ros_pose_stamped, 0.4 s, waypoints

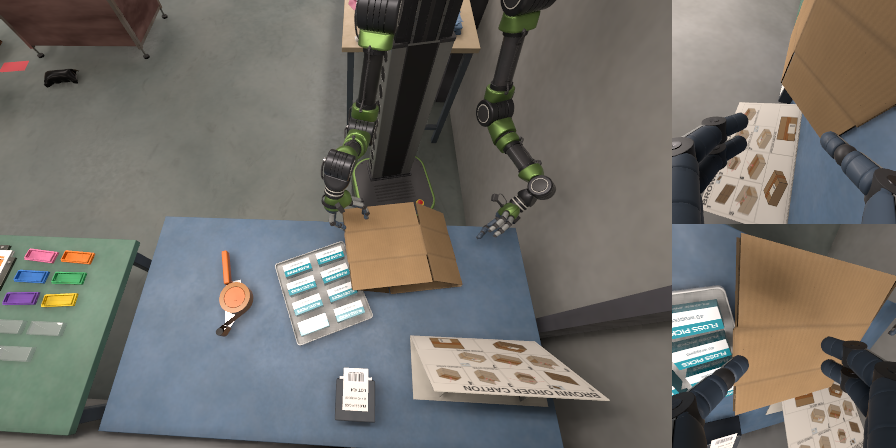R 543 -370 990, 23 42 -87, -25 90 37, 66, tips 0 -42 146, 12 42 147, -12 42 147. L 636 90 918, 53 -84 -7, -24 -7 -97, 67, tips 0 43 146, 12 -41 147, -12 -42 147. Base. Camera 974 -471 1910, -42 4 -91, 15 99 -3
right_pose: {position: {x: 0.5433, y: -0.3700, z: 0.9899}, orientation: {x: -0.102, y: 0.963, z: 0.205, w: 0.143}}
right_gripper: {position: 0.0663}
right_thumb: {thumb_x: 0.0000, thumb_y: -0.0416, thumb_z: 0.1457}
right_index: {index_x: 0.0115, index_y: 0.0418, index_z: 0.1471}
right_middle: {middle_x: -0.0115, middle_y: 0.0417, middle_z: 0.1470}
left_pose: {position: {x: 0.6359, y: 0.0902, z: 0.9175}, orientation: {x: -0.287, y: 0.673, z: -0.673, w: 0.110}}
left_gripper: {position: 0.0666}
left_thumb: {thumb_x: 0.0000, thumb_y: 0.0425, thumb_z: 0.1456}
left_index: {index_x: 0.0115, index_y: -0.0406, index_z: 0.1468}
left_middle: {middle_x: -0.0115, middle_y: -0.0417, middle_z: 0.1465}
base: {forward: 0.0000, left: 0.0000, turn_left: 0.000}

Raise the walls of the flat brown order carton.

right_pose: {position: {x: 0.5663, y: -0.3813, z: 0.9875}, orientation: {x: -0.087, y: 0.957, z: 0.216, w: 0.173}}
right_gripper: {position: 0.0553}
right_thumb: {thumb_x: 0.0000, thumb_y: -0.0388, thumb_z: 0.1459}
right_index: {index_x: 0.0115, index_y: 0.0382, index_z: 0.1466}
right_middle: {middle_x: -0.0115, middle_y: 0.0380, middle_z: 0.1466}
left_pose: {position: {x: 0.6321, y: 0.0382, z: 0.9327}, orientation: {x: 0.003, y: 0.697, z: -0.694, w: 0.183}}
left_gripper: {position: 0.0598}
left_thumb: {thumb_x: 0.0000, thumb_y: 0.0389, thumb_z: 0.1456}
left_index: {index_x: 0.0115, index_y: -0.0378, index_z: 0.1468}
left_middle: {middle_x: -0.0115, middle_y: -0.0379, middle_z: 0.1465}
base: {forward: -0.0001, left: 0.0001, turn_left: 0.000}
